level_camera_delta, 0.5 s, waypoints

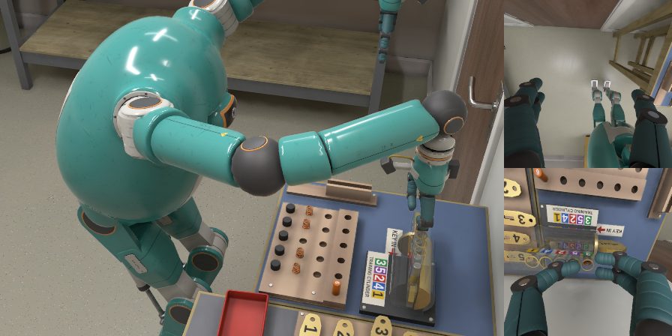R 306 837 850, 1 100 3, 8 -3 100, 19, tips 0 -19 130, 12 17 131, -12 17 131. L 315 771 1367, 0 100 0, -22 0 -98, 126, tips 0 75 145, 12 -74 147, -12 -74 147. Base. Camera 974, 0 65 76, 100 0 0

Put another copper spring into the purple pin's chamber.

R486467503500500500499t500501500i500500500m500500500
